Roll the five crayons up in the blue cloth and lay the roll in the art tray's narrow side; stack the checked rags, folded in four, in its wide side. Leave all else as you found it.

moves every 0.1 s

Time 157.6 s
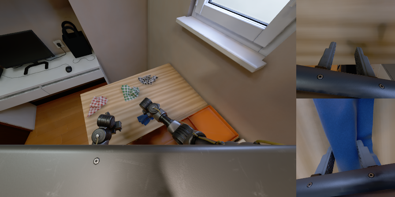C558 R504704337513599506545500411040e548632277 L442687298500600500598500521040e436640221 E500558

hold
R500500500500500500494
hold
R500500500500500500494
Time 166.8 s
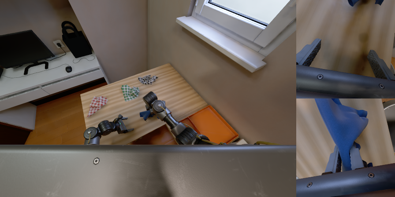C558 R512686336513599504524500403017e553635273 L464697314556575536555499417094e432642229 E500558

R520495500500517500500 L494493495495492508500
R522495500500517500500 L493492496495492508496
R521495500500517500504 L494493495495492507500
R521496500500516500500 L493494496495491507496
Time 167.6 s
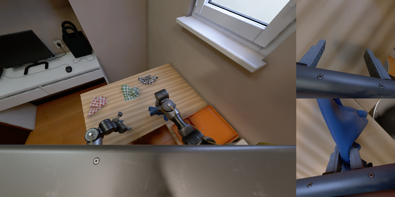C558 R530682337512599499480501402016e561637271 L458693311532589533578496437077e440641224 E500558

R528496504502515502500 L491495496491484504500e520500506
R528497503502514501500 L491495496491484504500e520500508
R519498502501509501500 L495497498494490502500e500501508
R508499501 L498498500e474502506
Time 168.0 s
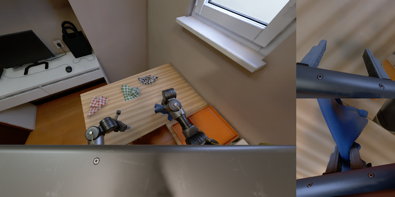C558 R539681338510599499465502406016e565637269 L455691310523593529588493452077e445641227 E500558

Le457502504
R498499500500500499500 Le452501505
R498499500500500499504 L499501499500500500500e451498507
R500500500500500500500 Le452496509
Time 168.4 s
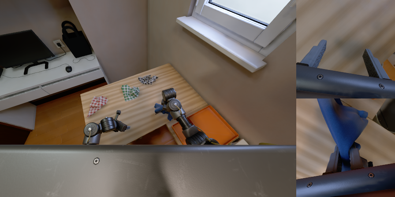C558 R539681338511599499465503407015e566637269 L455691310522593528588494453077e427641229 E500558

Le453494512
Le454491516
L500500500e455489518
Le448485525
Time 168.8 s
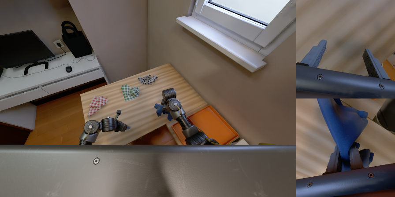C558 R539681338510599499465502407015e565637269 L455691310522593529588494453077e411639234 E500558

Le449483527
Le462484525
Le465483527
Le468481528
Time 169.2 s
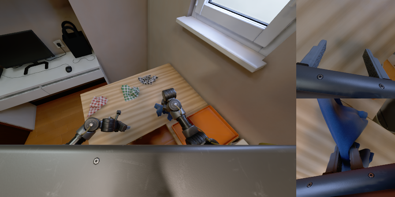C558 R539681338511599499465502407015e565637269 L455691310522593529588494453077e393632245 E500558

Le472481529
R504499500500502500500 L498499499498498500495e479483528
R515498501501507501500 L495498497495492501500e494492525
R527497503502512502500 L493496496492487503491
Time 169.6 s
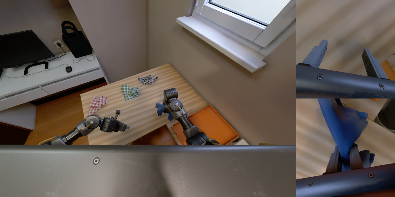C558 R543681338510600499459503409015e567637268 L454690309519595526591493459068e385626255 E500558

R533497503502515502500 L492495495490484504500e514502528
R533497502501515501500 L492495496490483504496e510495537
R531498501501515501500 L492495496490483503500e504486547
R529498501501514501500 L492496497490484503495e497475557
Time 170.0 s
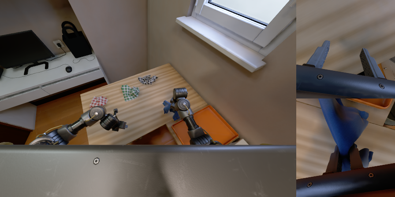C558 R556680339507600499441503420015e570638266 L451688308510598517598493482059e388624269 E500558

R527498500501513501500 L491497496490485504500e496468558
R525497498501513501500 L491497496491486504496e499469550
R523498495502513501500 L493497496491487503500e502474540
R520498492502512501500e505503489 L495497496492488503495e504480531
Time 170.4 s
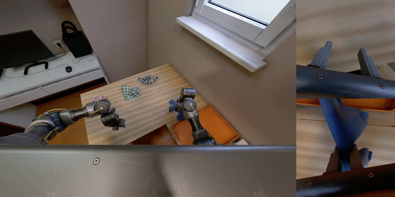C558 R565679338505600500428503430015e574639264 L448687306504600507600496500055e387612288 E500558

R516498490501511501500 L496498498493489503500e506484524
R512498489501510501500 L498499498495491502500e505489517
R510500485500507500500 L499499499497495501500
R510499482500505500500
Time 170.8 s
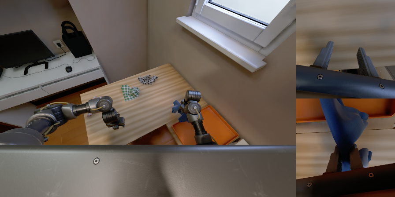C558 R571679333504600500419503441015e576640258 L447687305500600500599500513050e389608296 E500558

R511499478500504500500
R512499476500504500500
R513500473500503500500
R513500472500503500500
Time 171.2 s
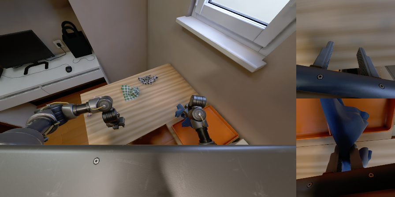C558 R575678324504600501416504445015e579641249 L447687306500600500599500513050e389608296 E500558

R513500471500504500500
R513499471500504500500
R513499472499503500500
R513499473499503500500
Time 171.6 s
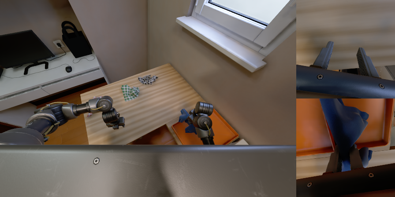C558 R581678311504600500414503450015e582641238 L447687306500600500599500513050e389608296 E500558

R512500475500503500500
R511500477500503499500
R508500481500502499500
R507500484500502500500
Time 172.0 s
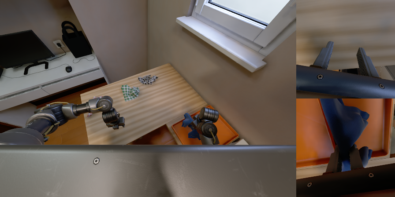C558 R585678302504600500412504453015e584640229 L447687306500600500599500513050e389608296 E500558

R505500489500502500500
R503500493500502500500
hold
hold
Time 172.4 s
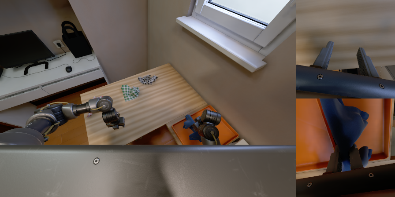C558 R586678300504600500411504455015e583639225 L447687306500600500599500513050e389608296 E500558

hold
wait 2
R503502498499500500500
R506505495497500499500
R509509491496500498500
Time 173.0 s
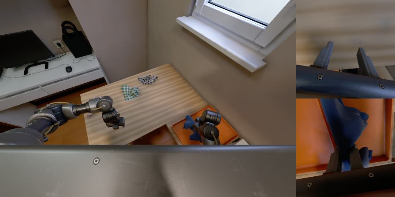C558 R588680299505600498411503455015e584639225 L447687306500600500599500513050e389608296 E500558

R512512489496500497500
R513514487496500498500
R513514488495500498500
R510511490496500498500
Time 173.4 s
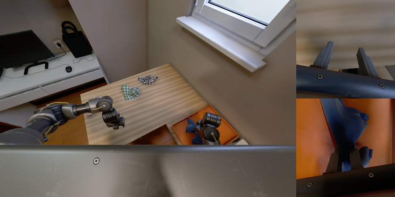C558 R592685294507599492411503454015e585639223 L447687306500600500599500513050e389608296 E500558

R508507493497500498500
R504503496498500499500
hold
hold
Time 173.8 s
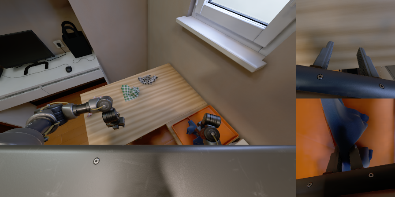C558 R594687292509599489411503454015e587638222 L447687306500600500599500513050e389608296 E500558

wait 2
R500502500
R500504500
R499506500
R499508501
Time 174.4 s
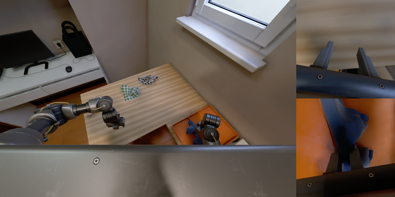C558 R594688292509599489411503454015e586638222 L447687306500600500599500513050e389608296 E500558

R499508501
R500508500
R498506499
R495505498
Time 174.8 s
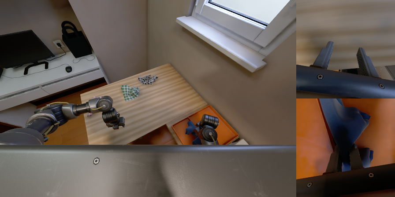C558 R594692293509599489411503454015e584639222 L447687306500600500599500513050e389608296 E500558

R492504496
R491504494
R490503494
R489502494
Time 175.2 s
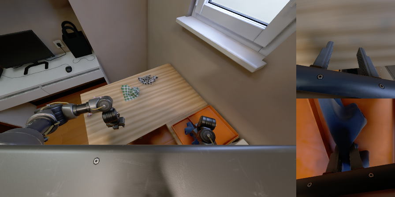C558 R590693291509599489411503454015e584638220 L447687306500600500599500513050e389608296 E500558

R488501494
R488501494
R490501495
R493501496
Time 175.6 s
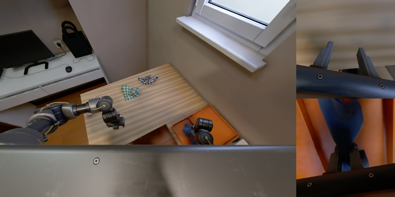C558 R586694289509599489411504454015e584638218 L447687306500600500599500513050e389608296 E500558

hold
hold
hold
hold
hold
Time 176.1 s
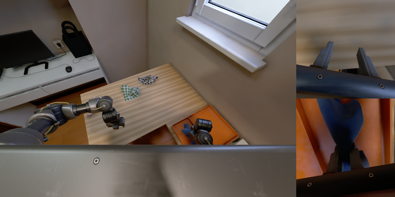C558 R585694288509599489411503454015e584638218 L447687306500600500599500513050e389608296 E500558

R498500499
R495501498
R492502496
R490503495
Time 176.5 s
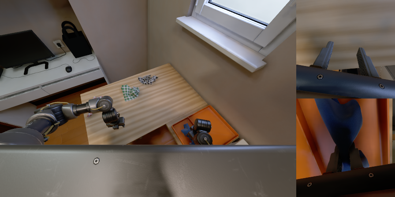C558 R584694288510599489411504454015e585638217 L447687306500600500599500513050e389608296 E500558

R490504494
R490505494
R491506495500500500504
R491505496
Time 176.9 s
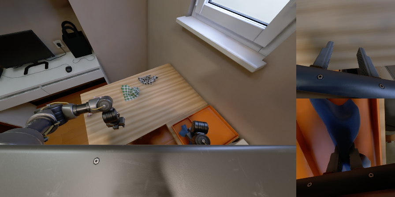C558 R580696285509599489411503454015e585637216 L447687306500600500599500513050e389608296 E500558

R492505496
R493506496
R494506496
R495505497
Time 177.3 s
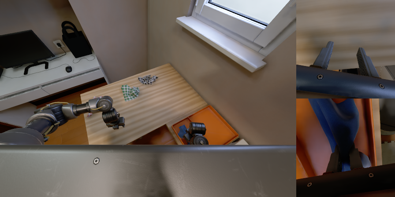C558 R577697284510599490411505454015e586637215 L447687306500600500599500513050e389608296 E500558

hold
hold
R498505498
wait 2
R499502498
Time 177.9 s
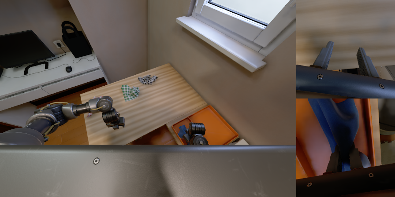C558 R576697284511599490411505454015e587637215 L447687306500600500599500513050e389608296 E500558

R500499498499500501525
R500499499
hold
hold
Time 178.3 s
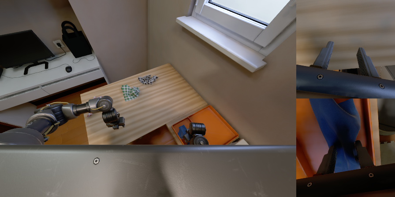C558 R576697284510599490411504454039e586637215 L447687306500600500599500513050e389608296 E500558

R500499500
hold
hold
hold
R500496501
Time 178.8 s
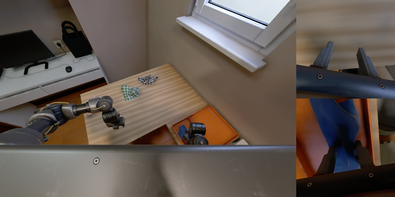C558 R576697284510599489411504454040e586637215 L447687306500600500599500513050e389608296 E500558

R500492501
R500487502e502499501
R500484503e503499503
R500483504e505500505
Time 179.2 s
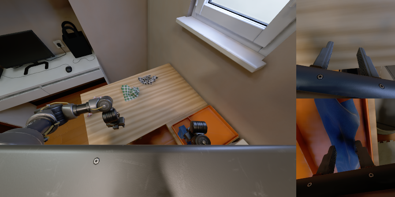C558 R576691285510599489411504454040e587637216 L447687306500600500599500513050e389608296 E500558

R500486505e506501507
R498489507499496500500
R496492511499493501500
R494494517500490501500
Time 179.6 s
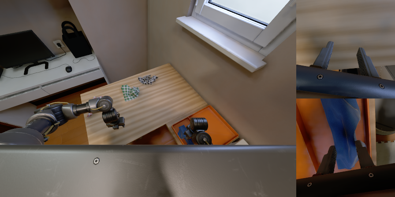C558 R575687288510599489414503449040e589637219 L447687306500600500599500513050e389608296 E500558

R491495521500488501500
R489496525499486501500
R488496528499485501500
R487496529499485501500
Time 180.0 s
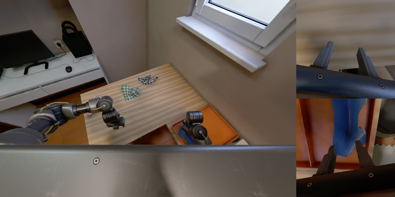C558 R571685299511599491426502433040e586639229 L447687306500600500599500513050e389608296 E500558

R487496528500485501500
R488497525500486501500
R490498521500487500500
R492499515499489500500
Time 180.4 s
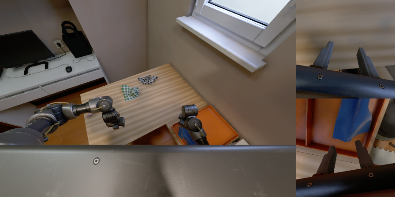C558 R566684308512599492440501420040e583641239 L447687306500600500599500513050e389608296 E500558

R495499511500491501500
R498499506500494501500
hold
hold
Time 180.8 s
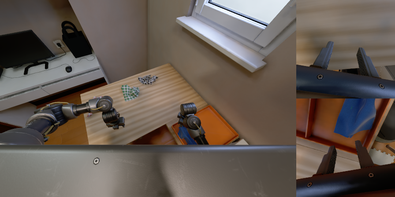C558 R565684311512599492446500416040e582641242 L447687306500600500599500513050e389608296 E500558

R497500501500497500500
R494500504500493500500
R489501508500490500500
R485501511500489500500
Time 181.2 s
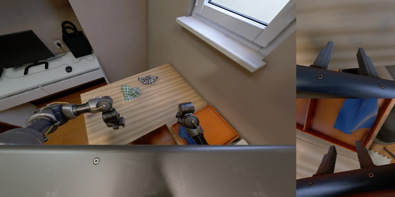C558 R562684313512599494455500411040e581641243 L447687306500600500599500513050e389608296 E500558

R480501514500487500500
R477501516500486500500
R474501518500485500500
R472501519500485500500
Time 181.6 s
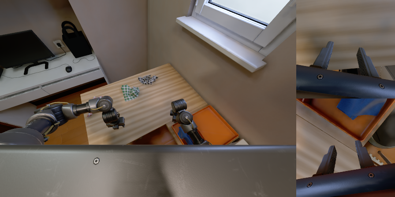C558 R554684318514599496471500404040e577641250 L447687306500600500599500513050e389608296 E500558

R469501520500484500500
R469501521500484501500
R469501520500484501500
R470501518501484500500
